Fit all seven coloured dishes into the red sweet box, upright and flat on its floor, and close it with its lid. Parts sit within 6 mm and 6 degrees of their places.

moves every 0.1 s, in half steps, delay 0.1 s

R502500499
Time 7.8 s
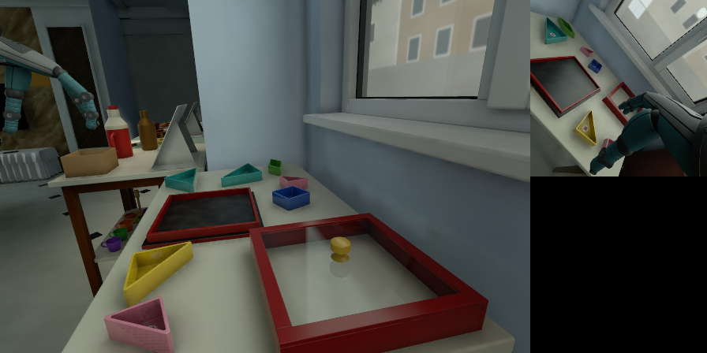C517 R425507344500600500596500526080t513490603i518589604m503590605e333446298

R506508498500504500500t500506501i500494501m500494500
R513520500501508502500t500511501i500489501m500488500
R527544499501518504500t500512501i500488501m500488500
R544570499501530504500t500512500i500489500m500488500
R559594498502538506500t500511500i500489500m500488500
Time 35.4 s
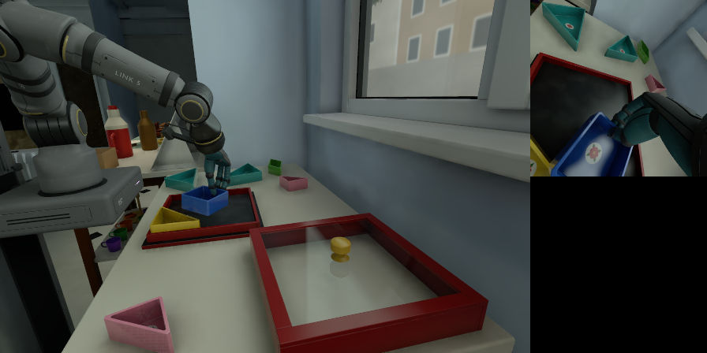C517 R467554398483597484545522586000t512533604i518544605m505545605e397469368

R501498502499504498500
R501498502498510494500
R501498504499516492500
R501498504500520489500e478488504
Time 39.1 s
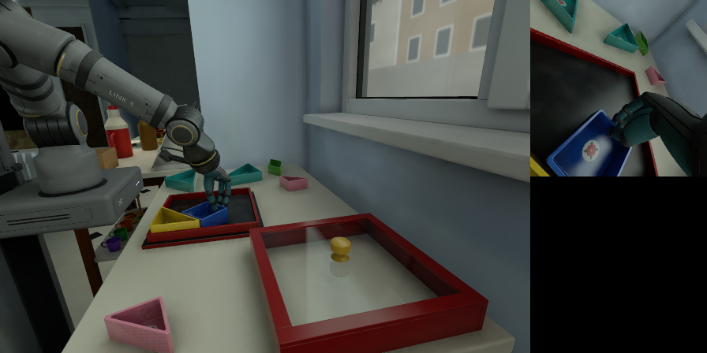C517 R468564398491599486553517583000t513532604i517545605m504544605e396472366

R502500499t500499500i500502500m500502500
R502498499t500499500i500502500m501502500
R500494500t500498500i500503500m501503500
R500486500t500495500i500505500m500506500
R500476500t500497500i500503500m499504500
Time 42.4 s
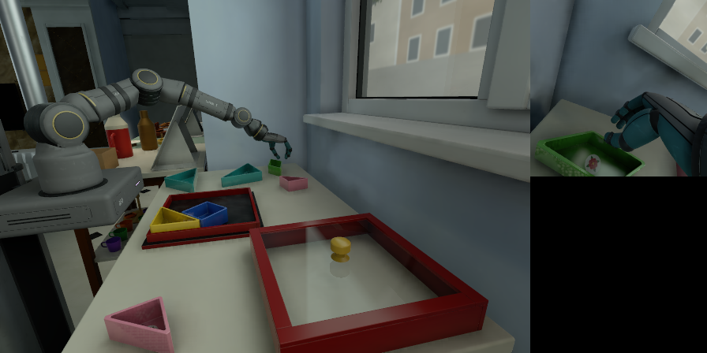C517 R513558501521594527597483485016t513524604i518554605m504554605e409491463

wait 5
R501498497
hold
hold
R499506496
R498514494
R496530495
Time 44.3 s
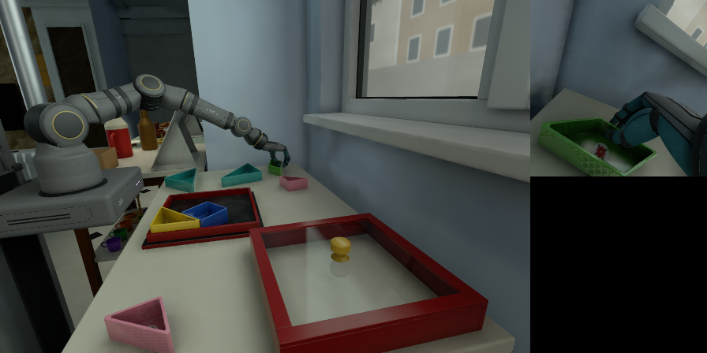C517 R512566500521594527597483485003t513530604i518547605m504546605e410495464

Rt500506499i500497499m500499499
Rt501516495i499492496m500496497
Rt503524490i499488493m500493496
R501492497t503524489i499486492m500492495
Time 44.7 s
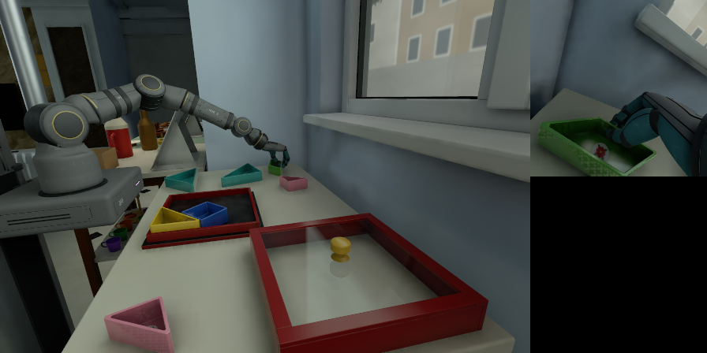C517 R512566500521594527597483485000t513531604i517543605m504544605e410495464

R501480497i498485492m501491495
R498458494501502502500
R492432490501508504500t503523489
R481418477500520506500
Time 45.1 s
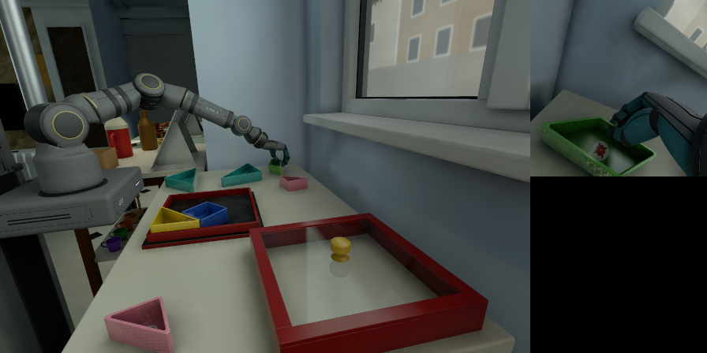C517 R512564500521594527597483485000t513532604i519543604m504544605e409494464

R465418457500536511500i497488494
R448436440499552515500
R436458425500564517500
R429476417500572517500
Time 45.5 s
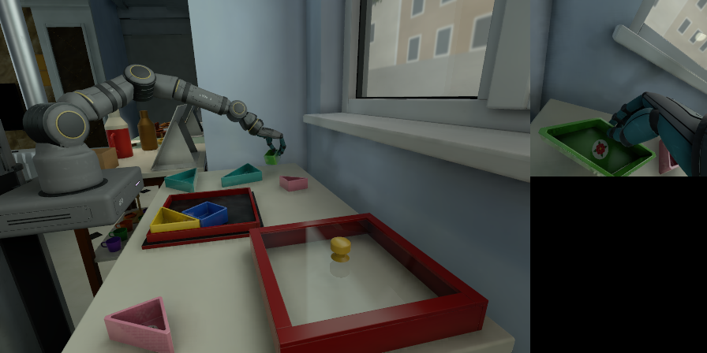C517 R508552495520595524595488470000t513532604i519542604m505544605e402487465

R426488414501576515500
R425494412501578515500
R425496412500580513500
R425498412498580513500
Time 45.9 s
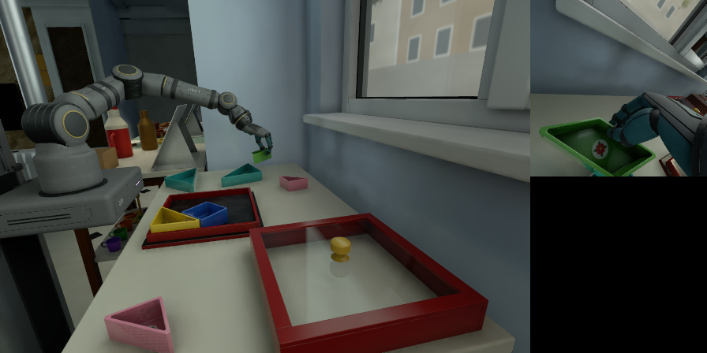C517 R497550482520596517577496436000t513532604i519542604m505544605e392486470

R425498412498580511500t504525489
R425498412497578510500
R425498412498578507500
R425500412498578507500
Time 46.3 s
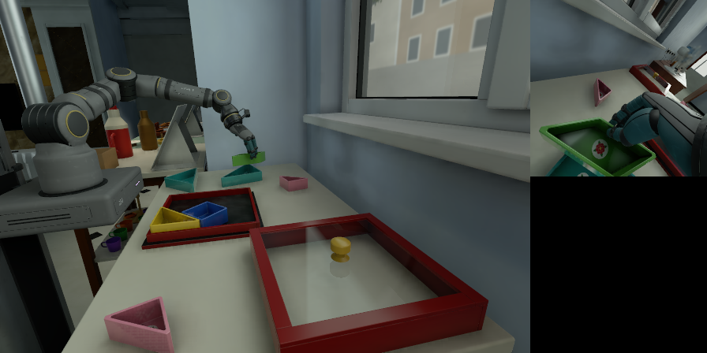C517 R485549468520598509543500410000t513532604i519542604m505544605e387487471

R425500412499580504500
R425500412499580504500
R425498412499580503500
R425498412498580501500e499506503
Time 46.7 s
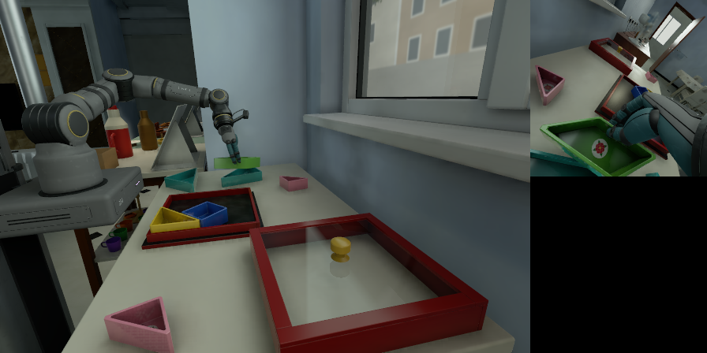C517 R473550454519598500501500400000t513532605i519542604m505544605e385488472

R425498412497580499500e499508504
R425500412499578496500
R426500414498578494500
R425500412497578492500
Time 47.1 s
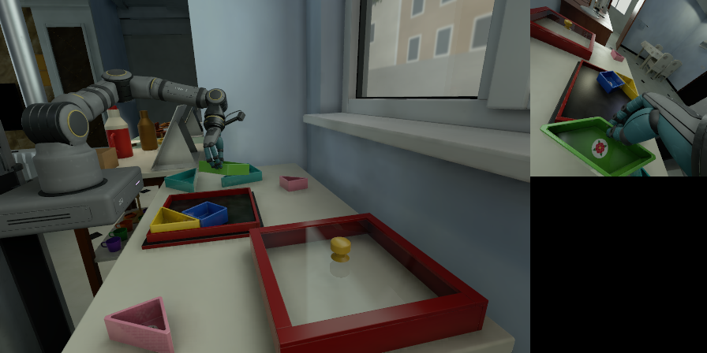C517 R461549440518598492459500409000t513532605i519542604m505544605e384488472

R425498412497580492500t504525487m499492496
R425498412498580490500
R428498414498578488500
R429502415497576486500
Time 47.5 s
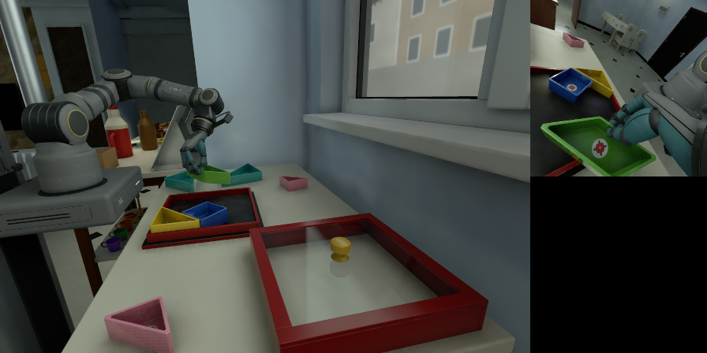C517 R449549427517597483425502434000t513532604i519543604m503544605e385488472

R429506417497572486500
R440508428498562488500
R452510445498548490500
R470508464500532494500
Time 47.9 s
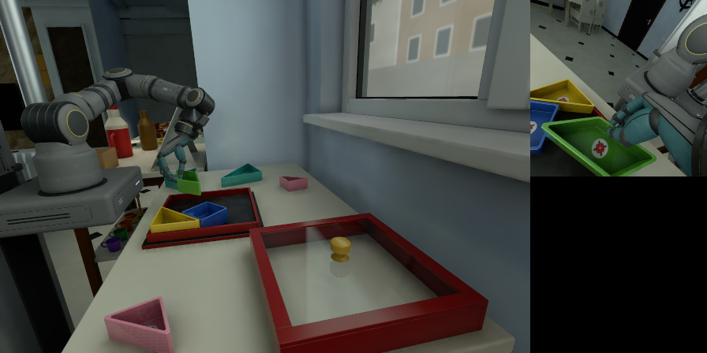C517 R438550413517595475405508469000t513532604i519543604m503543605e387487471

hold
hold
hold
hold
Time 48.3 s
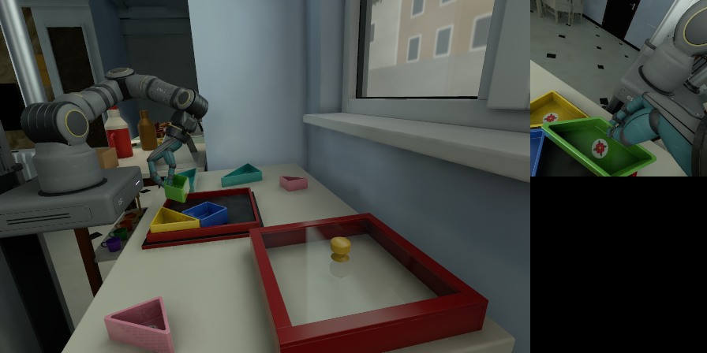C517 R434551409516595473402511482000t513532604i519543604m503543605e389487471

R501502497499500498500
R501508497
R499518498
R499528498
R499536498
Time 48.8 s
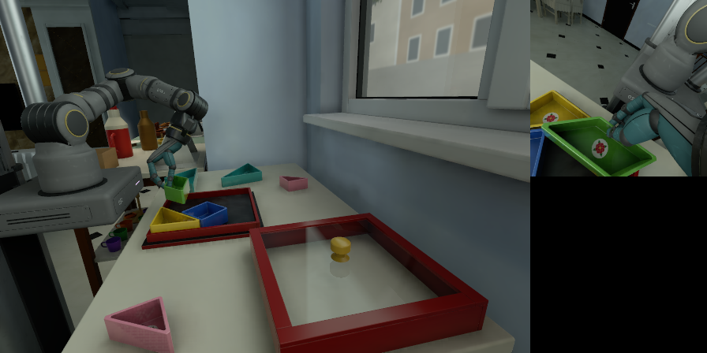C517 R434553409516595473402512482000t513532604i519543604m503543605e389488471

R501540497
R501540497e508522505
R501538497
R499532496
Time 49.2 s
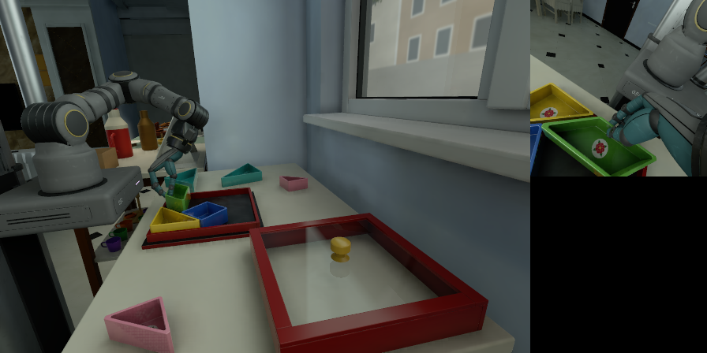C517 R434559409516595473402512482000t513532604i519543604m503543605e390490472

R496522495502502499500
R490514491
R487506488
R488502490
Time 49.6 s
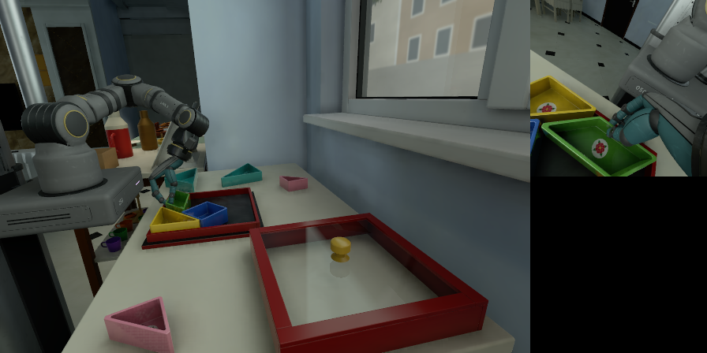C517 R433563408516595473402512483000t513532604i519543604m503543605e391492472

R490498489t503526487m501494498
hold
hold
hold
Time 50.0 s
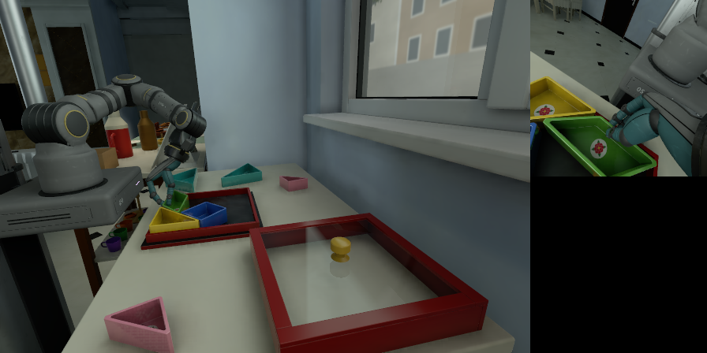C517 R432564407517595473402512483000t514531604i519542604m504541604e391492472

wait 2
R497496497
R497496497500496500500
R494494496500494500500
R493494494500490500500
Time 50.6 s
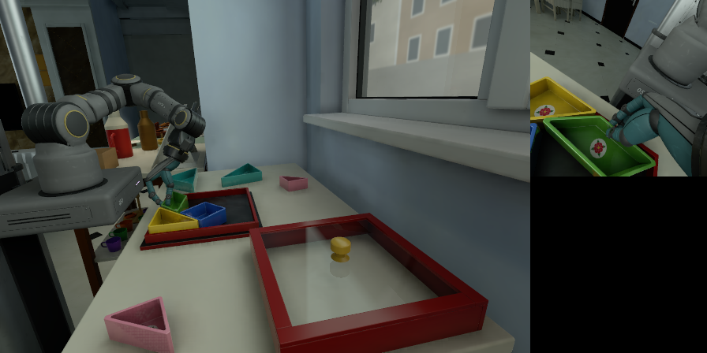C517 R432563407517595473402512482000t514531604i519542604m504542605e391492472

R491496493500488500500
R493498494500488500500
R497500497500490500500
R497500497t502527486m500495497
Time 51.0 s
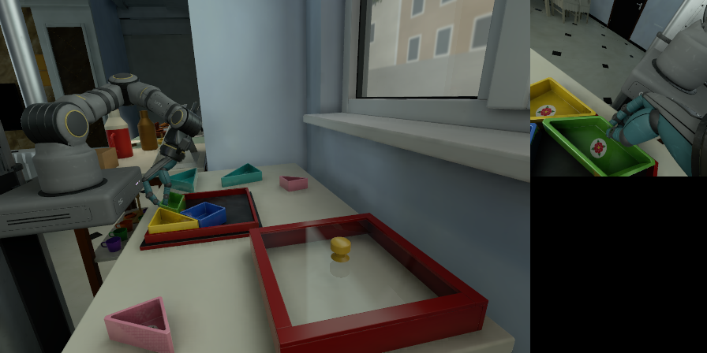C517 R430563406518595474404512476000t514531604i519542604m504542605e389491472

hold
R499500498500498500500
hold
hold
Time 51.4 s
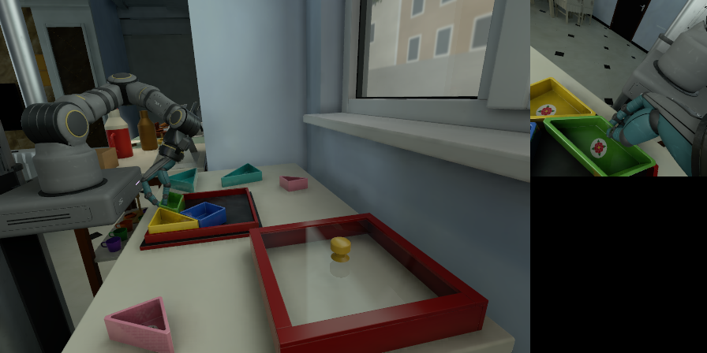C517 R430563406519595475404512475000t513532604i519543604m503542605e388491473

R500502500t501521491i498491496m501496498
Rt500507498i499497499m500498500
Rt500499500i500501500m500501500
Rt500499500
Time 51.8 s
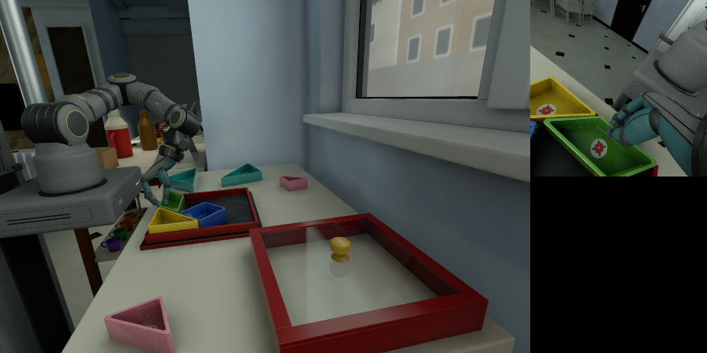C517 R430563406519595475404512474000t513530605i518543605m504542604e388491473

R501500497t500500499i501502500m500503500
R501496497t500500499i501503500m500504501
R501488497t500496499i501506500m499509501
R500476500t500498500i500504500m500509501
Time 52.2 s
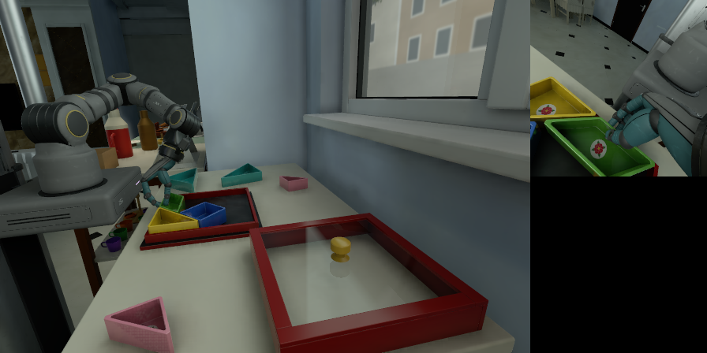C517 R430563406519595475404512474004t513528604i519546604m504545604e388491473

R500458500t500496501i499507501m500508501
R502446499t500498501
R514452503501494502500t500499500m500502500
R529468511501484504500i499502500
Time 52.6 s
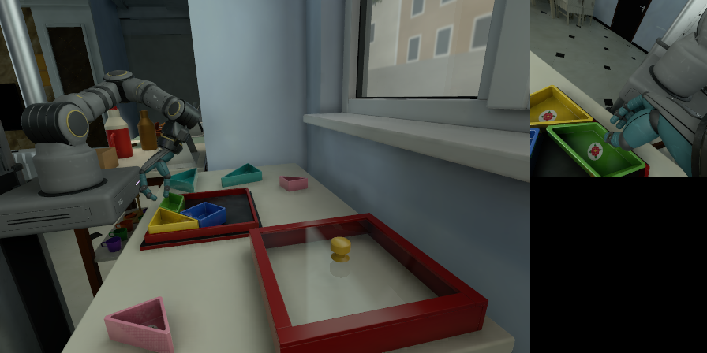C517 R430557406519595475404513474016t513524605i519553605m503554605e386489472

R561484522500468506500
R591492533502452510500
R616496545504438511500
R631498550504430511500
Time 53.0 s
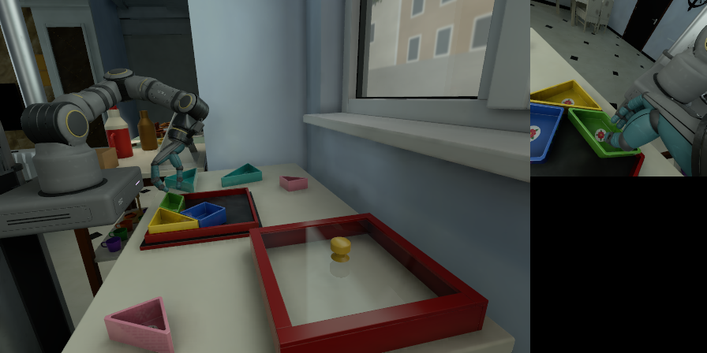C517 R440554410519596479410509457017t513524604i518554605m503554605e387488472

R637500554505426509500
R640500555504424505500e543512490
R640500557505422502500e543512489
R642500557504422501500e544512486
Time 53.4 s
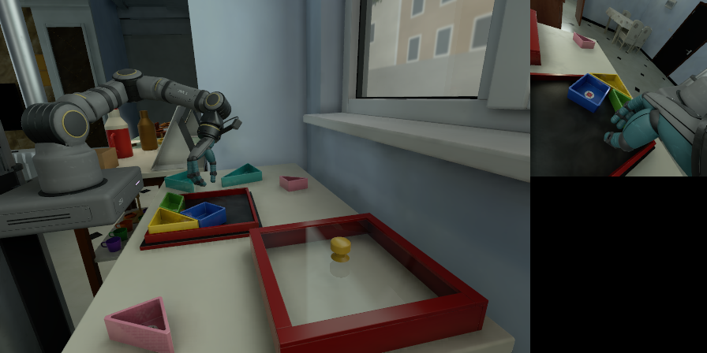C517 R461553419520597489433506426017t513524604i518554605m503554605e394489470

R642498557504422499500e547510483
R641498555504422499500e548512480
R641498555502422495500e549510478
R641500555504422492500e552510473
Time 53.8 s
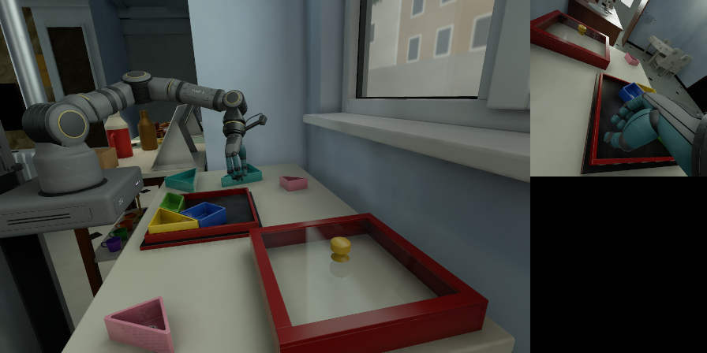C517 R484553428522598500470507405017t513524604i518554605m503554605e402491467

R641500555503422490500e552508468
R639502553504422488500e555512465
R629510551502428489500
R614522543502438487500
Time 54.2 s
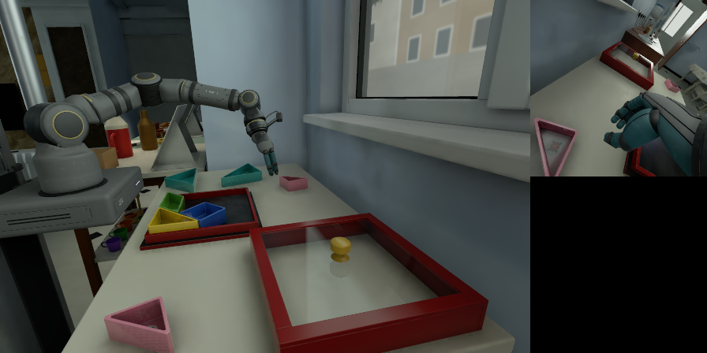C517 R506554438523597511512509401017t513524604i518554605m503554605e411493463

R582528532502454489500
R554526519504470492500
R527518509
R511510502501494497500
